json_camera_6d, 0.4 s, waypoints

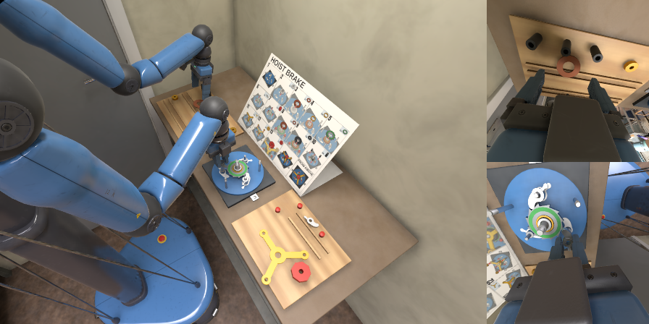R -74 -4 883, 1 60 80, -80 48 -35, 20. L -179 -300 1103, -15 66 73, 52 69 -51, 87. Base. Camera 790, -1 -60 -80
{"right": {"position": [-0.074, -0.004, 0.883], "rotation": [0.596, 0.639, -0.487, -0.803, 0.485, -0.347], "gripper": 0.020}, "left": {"position": [-0.179, -0.300, 1.103], "rotation": [0.842, -0.301, 0.447, 0.517, 0.686, -0.512], "gripper": 0.087}, "base": [0.000, 0.000, 0.000]}

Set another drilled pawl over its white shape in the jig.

{"right": {"position": [-0.074, -0.002, 0.886], "rotation": [0.596, 0.641, -0.484, -0.803, 0.486, -0.344], "gripper": 0.011}, "left": {"position": [-0.179, -0.300, 1.103], "rotation": [0.842, -0.301, 0.447, 0.517, 0.686, -0.512], "gripper": 0.087}, "base": [0.000, 0.000, 0.000]}
